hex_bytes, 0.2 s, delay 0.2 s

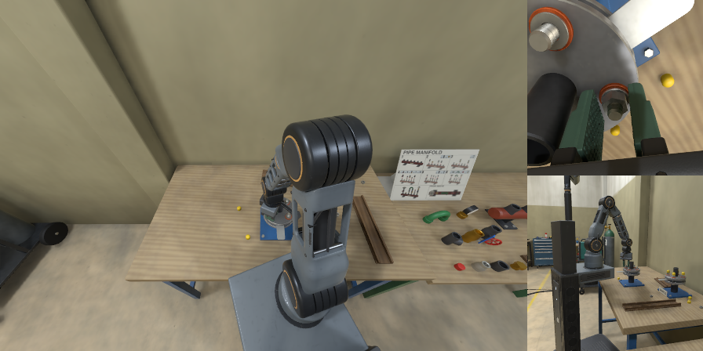R 33 640 368, 0 100 0, -43 0 -90, 25. Base. Head -21 48. Camera 1610, 0 74 67, 100 0 0

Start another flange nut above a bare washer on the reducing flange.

8047FD6F4800800800A50800800800800800
